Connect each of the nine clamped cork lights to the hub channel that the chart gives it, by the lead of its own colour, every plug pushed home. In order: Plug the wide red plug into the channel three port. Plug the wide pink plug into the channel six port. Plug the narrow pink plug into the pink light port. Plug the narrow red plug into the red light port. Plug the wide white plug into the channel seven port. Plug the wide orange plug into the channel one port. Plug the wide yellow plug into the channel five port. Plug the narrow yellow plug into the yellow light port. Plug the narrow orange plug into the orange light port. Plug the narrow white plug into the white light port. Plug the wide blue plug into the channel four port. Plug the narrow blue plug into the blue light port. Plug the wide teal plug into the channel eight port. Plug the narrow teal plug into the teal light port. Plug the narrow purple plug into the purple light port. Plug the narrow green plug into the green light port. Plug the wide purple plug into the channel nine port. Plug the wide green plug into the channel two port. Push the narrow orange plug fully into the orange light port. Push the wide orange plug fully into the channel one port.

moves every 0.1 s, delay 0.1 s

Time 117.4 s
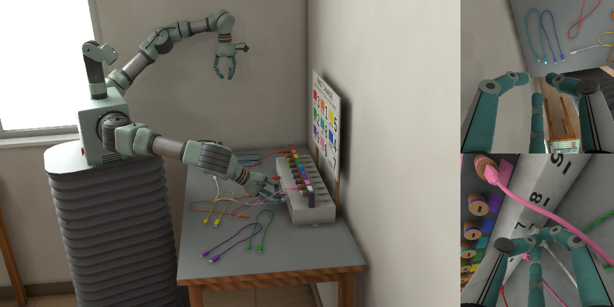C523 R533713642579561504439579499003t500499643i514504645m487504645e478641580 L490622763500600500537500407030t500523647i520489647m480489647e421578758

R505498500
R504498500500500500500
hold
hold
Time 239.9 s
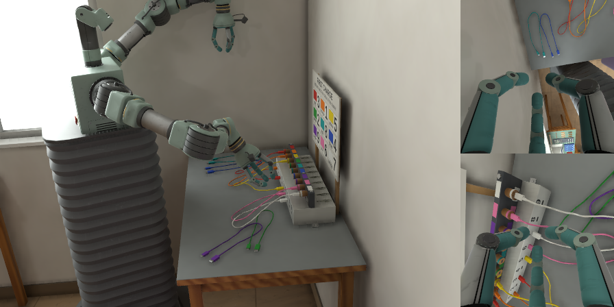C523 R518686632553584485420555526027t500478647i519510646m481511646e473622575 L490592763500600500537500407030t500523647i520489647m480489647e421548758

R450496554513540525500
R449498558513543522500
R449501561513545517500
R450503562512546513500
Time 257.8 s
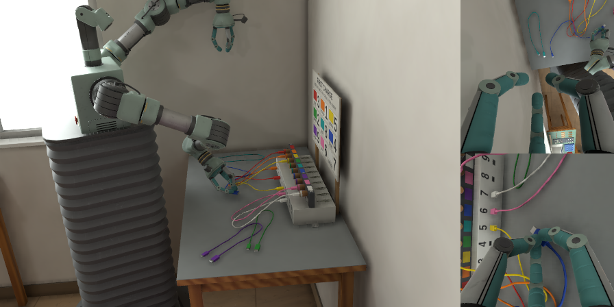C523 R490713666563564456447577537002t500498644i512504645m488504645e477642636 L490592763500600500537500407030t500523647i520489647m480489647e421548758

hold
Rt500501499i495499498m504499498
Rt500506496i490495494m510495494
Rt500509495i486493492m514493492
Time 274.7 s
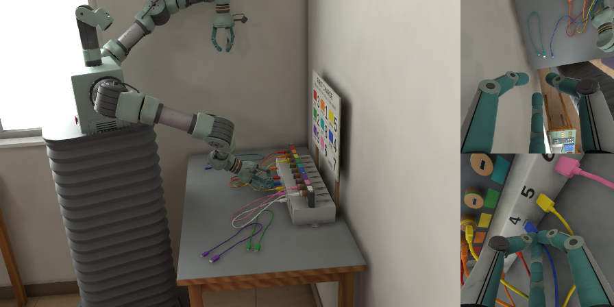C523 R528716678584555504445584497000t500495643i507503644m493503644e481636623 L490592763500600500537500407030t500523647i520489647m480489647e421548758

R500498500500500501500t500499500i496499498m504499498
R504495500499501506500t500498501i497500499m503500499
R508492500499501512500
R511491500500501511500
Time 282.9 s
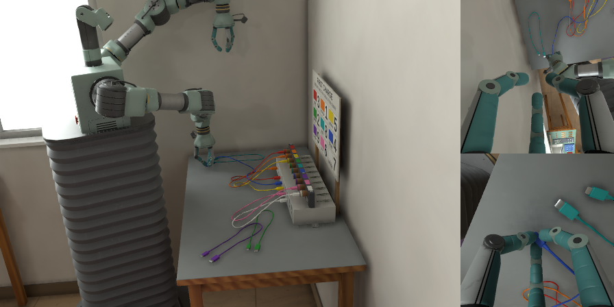C523 R461715740503600501599497515008t500490643i512504644m488505644e465624676 L490592763500600500537500407030t500523647i520489647m480489647e420548758

Rt500504498i486496492m514496492
Ri485496492m515495492
Rt500505498i484495491m516495491
R499498499t500506497i483495490m517494490
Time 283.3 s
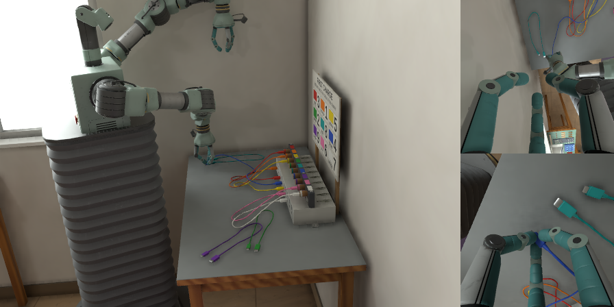C523 R461715740503600501599497515007t500490643i512504644m488504644e465624676 L490592764500600500537500407030t500523647i520489647m480489647e421548758

Ri482495490m518494490
Rt500506496i481494489m519494489
R499498498i481495489
hold
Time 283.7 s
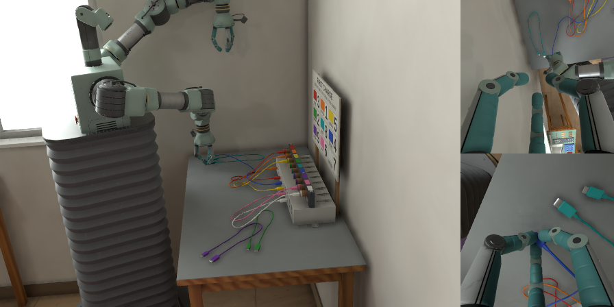C523 R461714740503600501599497515006t500491643i511504644m489504644e465624677 L490592763500600500537500407030t500523647i520489647m480489647e421548758

hold
R500498498t500506497m519495489
hold
Rm520495489
Ri480496489
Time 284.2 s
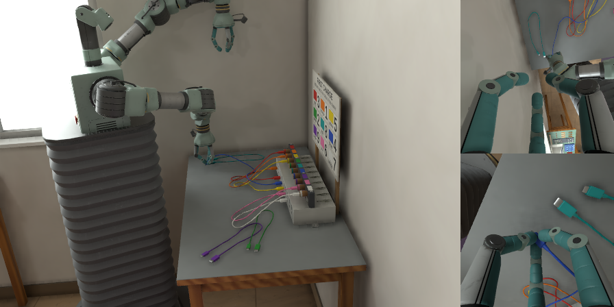C523 R461714740503600501599497515006t500491643i511504644m489504644e465624676 L490592763500600500537500407030t500523647i520489647m480489647e421548758

hold
R499497493500498500500m520495488
R498494483500496500500
R498489470500488500500t500505497
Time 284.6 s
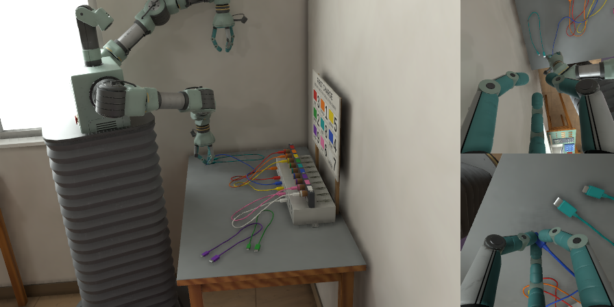C523 R461714739503600501599497516006t500491643i511505644m489504644e466623675 L490592764500600500537500407030t500523647i520489647m480489647e421548758

R498485456500476500500m521495488
R499482448500465500500
R499482445500459500500
R500483448500456500500t500505498i479496488
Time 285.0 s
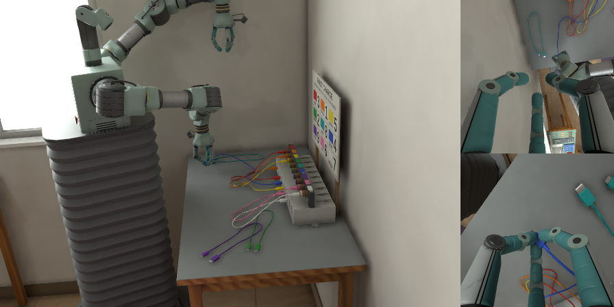C523 R461710726503600502592496540006t500491643i511505644m489505644e475618663 L490592763500600500537500407030t500523647i520489647m480489647e421548758

R500484451500455500500t500504498
R501484452500455500500m521495487
R502484450500455500500
R504484447500455500500m522495487
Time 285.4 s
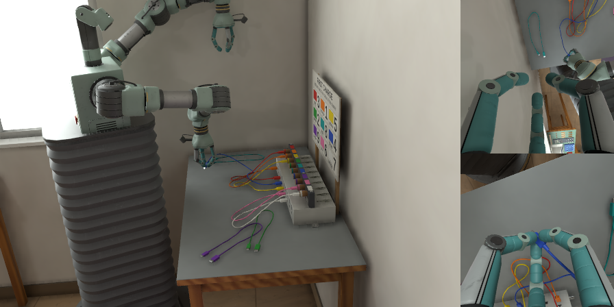C523 R461705711502600503562496578006t500491643i511505644m489505644e482615648 L490592763500600500537500407030t500523647i520489647m480489647e421548758

R507483446500455500500
R509483446500456500500
R511484447499457500500m522496487
R513485450499458499500t500503498i478496487
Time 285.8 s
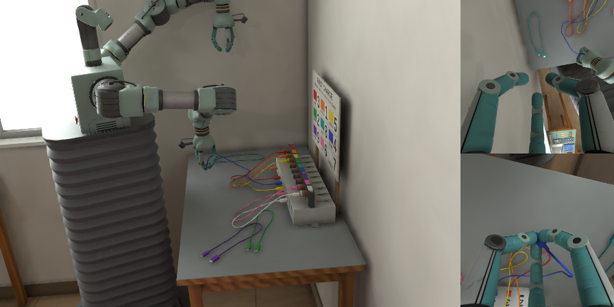C523 R463700693500600504513496599006t500491643i511505644m489505644e487611631 L490592763500600500537500407030t500523647i520489647m480489647e421548758

R515485453499459499500
R518485456497459499500i478496488
R521486458495459498500t500503499i479497488
R525486460492459496500
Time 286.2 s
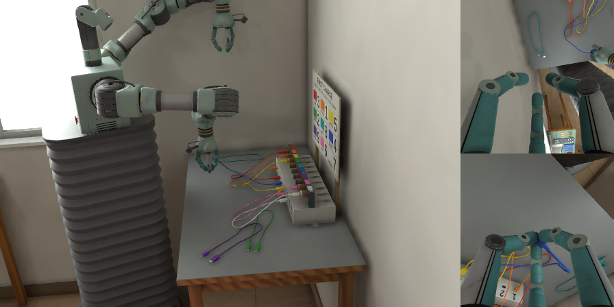C523 R468696680500600503474497596006t500491643i511505644m489505644e488607616 L490592763500600500537500407030t500523647i520489647m480489647e421548758

R530486461489458494500i478496487
R536486464488459491500t500502499
R541487467487459488500i478497487
R547488470487460485500
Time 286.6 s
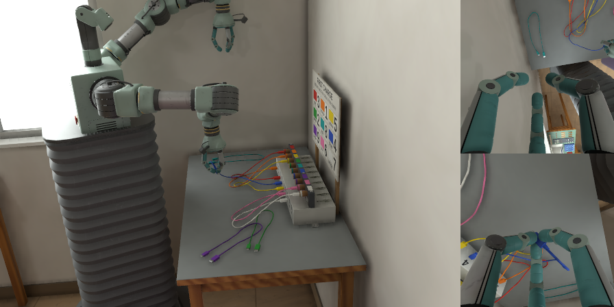C523 R478692667507600494435509575006t500491643i511505644m489505644e487602609 L490592763500600500537500407030t500523647i520489647m480489647e421548758

R551489473487460483500
R556491476488461480500i478497488m522497487
R560493479489462478500
R564496482492464477500t500501499
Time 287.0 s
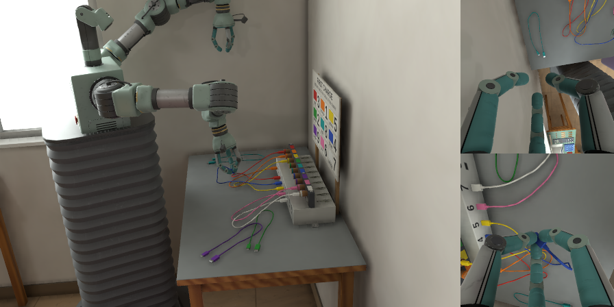C523 R495689659529595488413531539006t500491643i511505644m489505644e486601603 L490592763500600500537500407030t500523647i520489647m480489647e421548758

R566499485494466476500
R568504488496471477500
R568509492497478477500t500501500
R564513496498486482500i478497487
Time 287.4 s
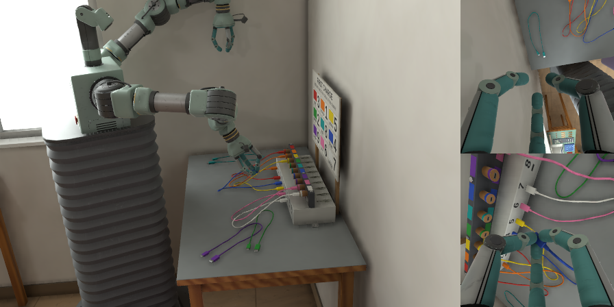C523 R517689654554584497416554505007t500491643i511505644m489505644e484606594 L490592763500600500537500407030t500523647i520489647m480489647e421548758

R556516499500492488500
R545516501
R533514502
R521510502
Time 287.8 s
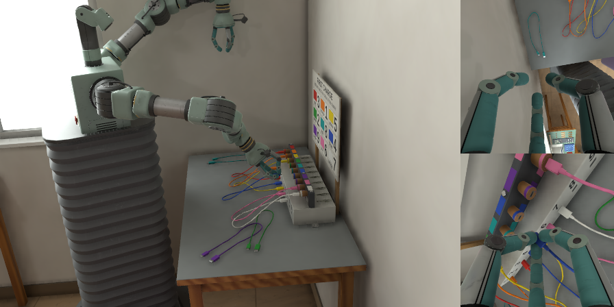C523 R535695653564577501423564497007t500491643i511505644m489505644e484612595 L490592763500600500537500407030t500523647i520489647m480489647e421548758

R511505502
Ri477498487
R500499501t501500500
Rm522497487
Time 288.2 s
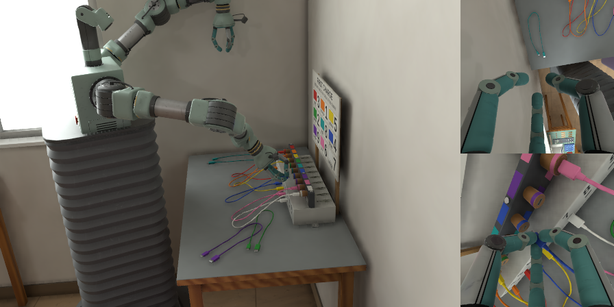C523 R539697653565576502424565497007t500491643i511505644m489505644e484613596 L490592763500600500537500407030t500523647i520489647m480489647e420548758

Ri478498487m522498487
hold
hold
Rm523497487
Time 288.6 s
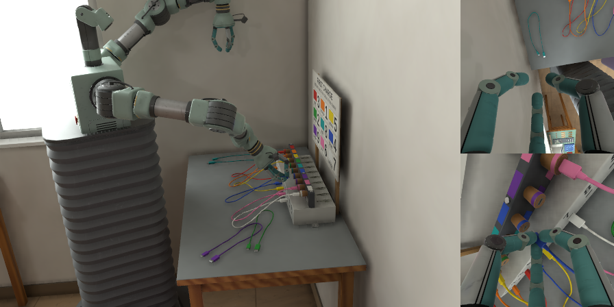C523 R539697654565576502424565497007t500491643i511506644m489505644e484613596 L490592763500600500537500407030t500523647i520489647m480489647e421548758

R498498501
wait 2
R502497502499500501500
R506496503499500503500
R508495503
R507496502499500502500
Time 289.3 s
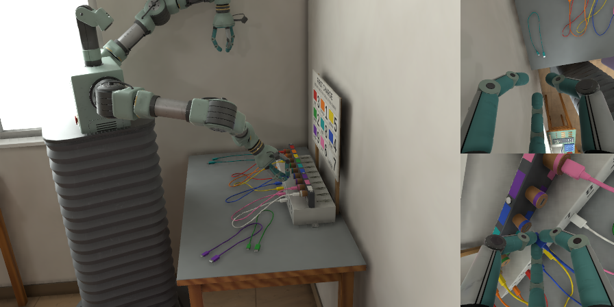C523 R541696654563578501422563496007t500491643i511506644m489505644e484612597 L490592763500600500537500407030t500523647i520489647m480489647e421548758

R505498501
R504498500i478497487
R504498500t500499500
R504498500
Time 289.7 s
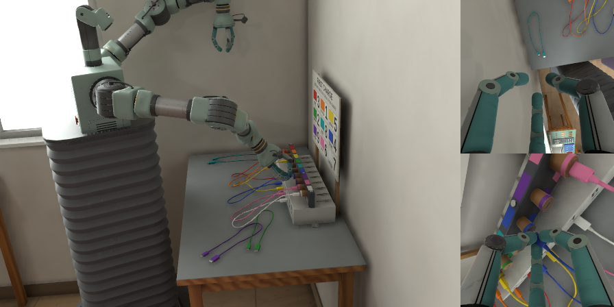C523 R543696654562578501422562496007t500491643i511506644m489506644e485611598 L490592763500600500537500407030t500523647i520489647m480489647e421548758

Rm522497487
Rt500508496i483491490m517491490
hold
Ri483491489
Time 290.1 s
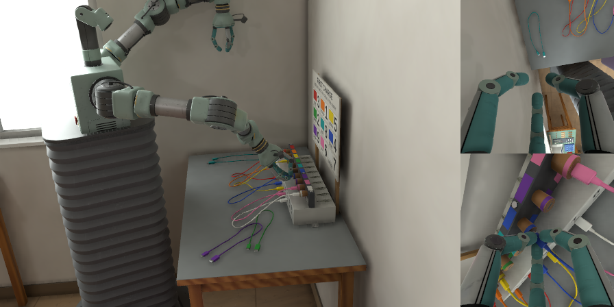C523 R543696654562578501422562496006t500493642i512505644m489505644e485611598 L490592763500600500537500407030t500523647i520489647m480489647e421548758

Rt500505497i482492489m517492489
hold
R502499500500500498500t500507495i478491486m521491486
R502500500500500492500t500509494i476490483m523490484
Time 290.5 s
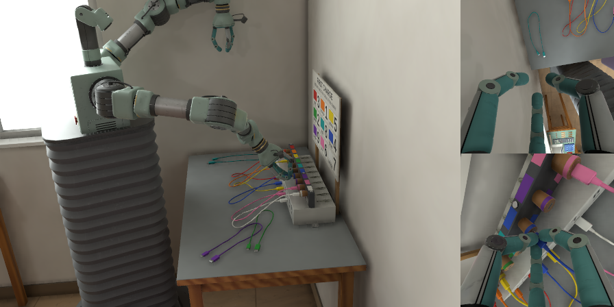C523 R543696654562578501422562496005t500493641i512504644m489505644e485611598 L490592763500600500537500407030t500523647i520489647m480489647e421548758

R502500500501500484500t500509494i475490482m524490483
R503501500501500477500e497524502
R504501500502501473500t500507496i475490483
R505501500502500471500t500506497m525490483
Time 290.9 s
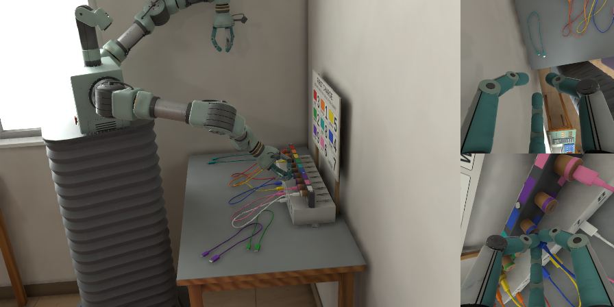C523 R544696654576565501435576496002t500497639i511503643m489504643e484617598 L490592763500600500537500407030t500523647i520489647m480489647e421548758

R506501501502500472500t500503499i474492483m525491483
R508499501501500479500m526492483
R508497501501500487500
Ri473493483
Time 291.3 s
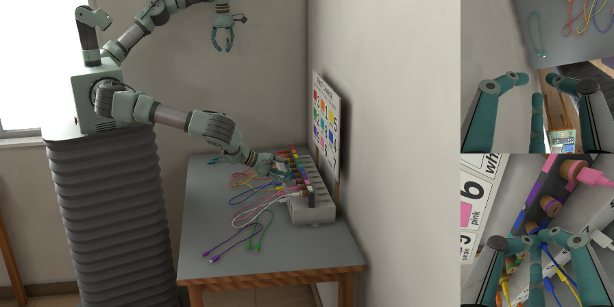C523 R545696654589546502454589497001t500498639i511504643m489504643e482626599 L490592763500600500537500407030t500523647i520489647m480489647e421549758

Ri473493482m526492482
R503497500t500501500i474493483m527492482
R498497500
R496497500t500500501i473493483
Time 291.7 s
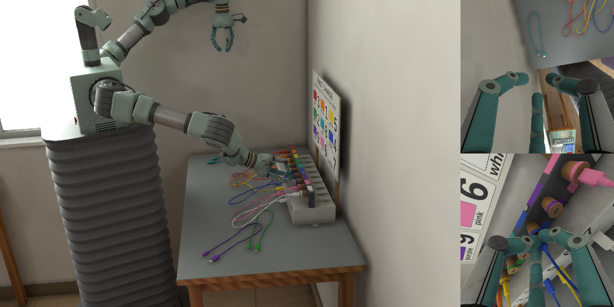C523 R545696654590544502456590497001t500498639i511504643m489504643e482627599 L490592763500600500537500407030t500523647i520489647m480489647e421549758

R495497500i472493482m528492481
Ri471493481
R497497500i479491486m522494486
Ri492498496m508498496
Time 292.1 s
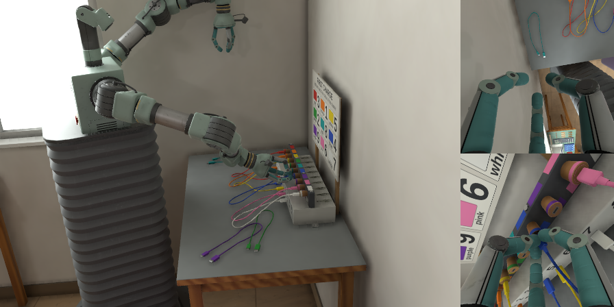C523 R544696654590544502456590498002t500497640i511503644m489504643e481627598 L491592763500600500537500407030t500523647i520489647m480489647e421548758

Rt500499500i500501500m500501500
Rt500498500i501502500m498501500
Rt500496500i502502500m498502500
Rt500495500i503502499m497502499
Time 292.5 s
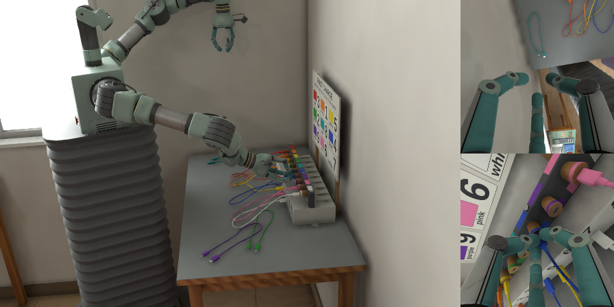C523 R544696654590543502457590498008t500494640i514505644m486505644e481627598 L490592763500600500537500407030t500523647i520489647m480489647e420548758

Rt500490503i505505501m495505501
Rt500488505i505505502m495505502
Rt500489505
Rt500492504i502503502
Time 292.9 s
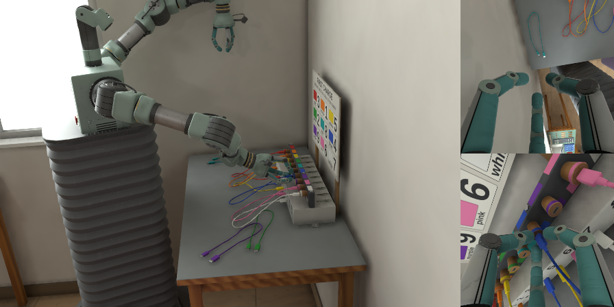C523 R544696654590543502457590498023t500483644i519509645m482510645e481627598 L490592763500600500537500407030t500523647i520489647m480489647e421548758

Rt500495502m499501501
Rm499501501
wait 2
R491488502t500502500i497498499m503499499
R482478506500499500500t500507498i491495496m509495496
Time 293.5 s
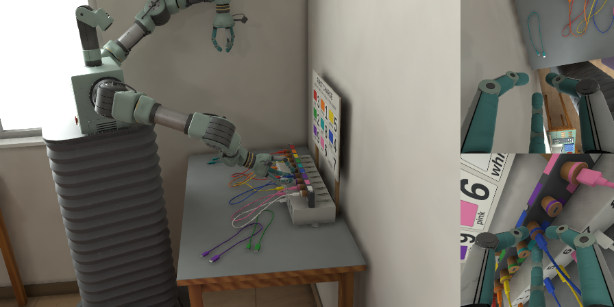C523 R544696654590543502457590498028t500478646i519511647m481511647e481627598 L490592763500600500537500407030t500523647i520489647m480489647e421548758

R469470520499494502500t500502500i497498499m503498499e504485499
R458468535499489505500t500506497i491495496m509495496
R452474551499483508500t500501500i500500501m499500501
R450482560498479510500t500498501i503502502m497502502
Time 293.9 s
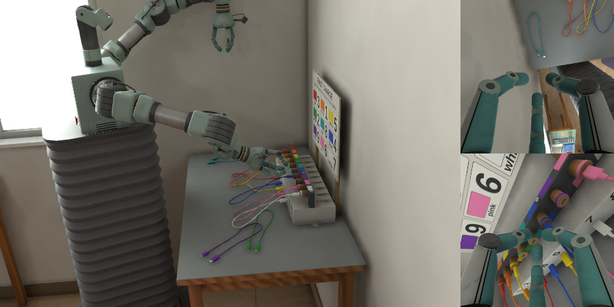C523 R535688661588546508454589494014t500483645i512507644m488507644e483622597 L490592763500600500537500407030t500523647i520489647m480489647e421548758

R451490565497477511500e509485530
R452496567497476511500e509486536
R453499569496476510500m498501501e509485543
R453502569496476510500
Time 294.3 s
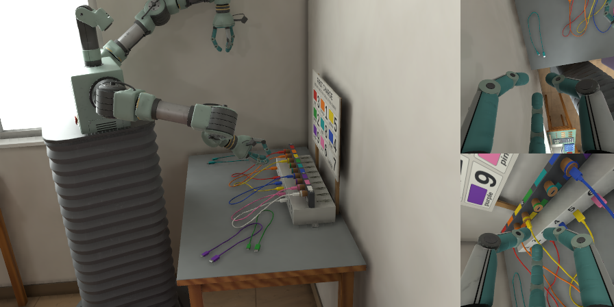C523 R520685682578556527448583480022t500480646i516510646m484509646e485618607 L490592763500600500537500407030t500523647i520489647m480489647e421548758

R454504570495476510500
R455507569495476510500
R456508570494476510500
R457510570493476509500
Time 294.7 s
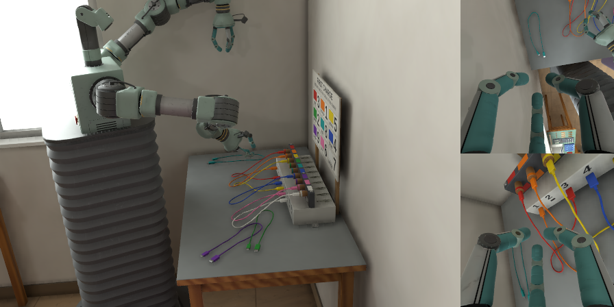C523 R506688704563566542446575462023t500480646i517510646m483510647e487615623 L490592763500600500537500407030t500523647i520489647m480489647e421548758

R457512570493476509500
R458514570492476508500
R458517569492476508500
R459519569491475507500
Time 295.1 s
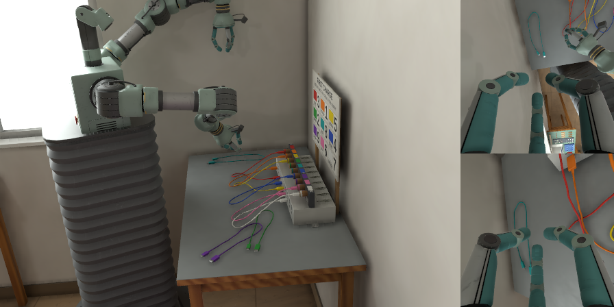C523 R493692727544575550452566443023t500480646i517510646m483510647e484612642 L490592763500600500537500407030t500523647i520489647m480489647e421548758

R461523568491475506500
R464526564491476505500e469503568
R470528555493479504500e469515556
R477527543494483503500e473528539
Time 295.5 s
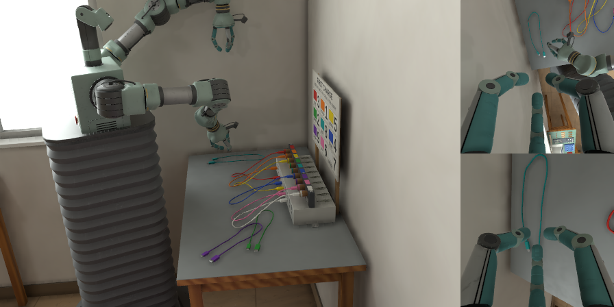C523 R480702751523583551467556424023t500480646i517510646m483510647e476612664 L490592763500600500537500407030t500523647i520489647m480489647e420548758

R484524530496488502500e478531526
R490521519498492501500e483531516
R494514509e490522507
hold
